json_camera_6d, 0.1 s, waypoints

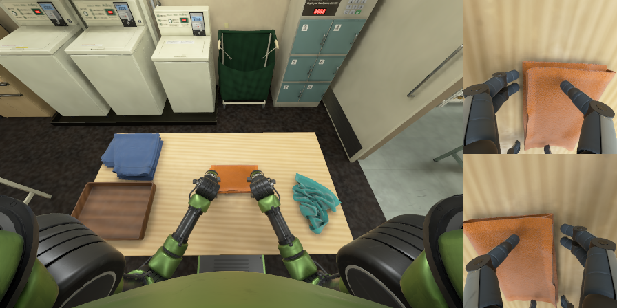R 118 173 860, 0 45 89, -2 89 -45, 65, tips 0 -42 146, 12 40 147, -12 41 147. L -91 172 859, 0 45 89, -1 -89 45, 65, tips 0 42 145, 12 -41 146, -12 -41 147. Base. Head 0 57. Camera 1656, 0 -53 -85
{"right": {"position": [0.118, 0.173, 0.860], "rotation": [1.000, 0.019, -0.010, -0.021, 0.891, -0.453], "gripper": 0.065, "thumb": [0.000, -0.042, 0.146], "index": [0.012, 0.040, 0.147], "middle": [-0.012, 0.041, 0.147]}, "left": {"position": [-0.091, 0.172, 0.859], "rotation": [-1.000, 0.013, -0.002, -0.012, -0.891, 0.454], "gripper": 0.065, "thumb": [0.000, 0.042, 0.145], "index": [0.012, -0.041, 0.146], "middle": [-0.012, -0.041, 0.147]}, "base": [0.000, 0.000, 0.000], "head": [-0.002, 0.999]}

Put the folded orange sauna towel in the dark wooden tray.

{"right": {"position": [0.117, 0.177, 0.870], "rotation": [1.000, 0.018, -0.008, -0.020, 0.889, -0.457], "gripper": 0.066, "thumb": [0.000, -0.042, 0.146], "index": [0.012, 0.041, 0.147], "middle": [-0.012, 0.041, 0.147]}, "left": {"position": [-0.091, 0.177, 0.869], "rotation": [-1.000, 0.014, -0.004, -0.014, -0.889, 0.458], "gripper": 0.066, "thumb": [0.000, 0.043, 0.145], "index": [0.012, -0.041, 0.147], "middle": [-0.012, -0.041, 0.147]}, "base": [0.001, 0.000, 0.000], "head": [0.002, 0.998]}
